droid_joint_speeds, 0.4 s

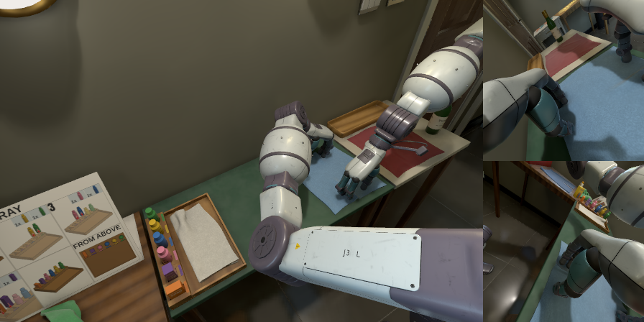R joints 100 56 -124 127 -132 24 -168, 430 -99 23, 0 2 -100, 25 97 2, 46, tips 22 16 153, 30 82 155, 6 83 155. L joints 65 14 -60 83 75 -72 -54, 622 -157 23, -1 -2 -100, 26 97 -3, 46, tips 21 -16 153, 30 -81 155, 6 -82 155. Torso joints 497. Base. Camera 244 478 718, 58 -41 -70, -65 -75 -10

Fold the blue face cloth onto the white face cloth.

[0.00, 0.00, 0.00, 0.00, 0.00, 0.00, 0.00, 0.69, 0.000, 0.000, 0.000, 0.000, -0.020, 0.001, 0.000, -0.016, 0.002, 0.00, 0.00, 0.00, 0.00, 0.00, 0.00, 0.00, 0.70, 0.000, 0.000, 0.000, 0.000, 0.019, 0.001, 0.000, 0.013, -0.001, 0.000, 0.000, 0.000, 0.000]
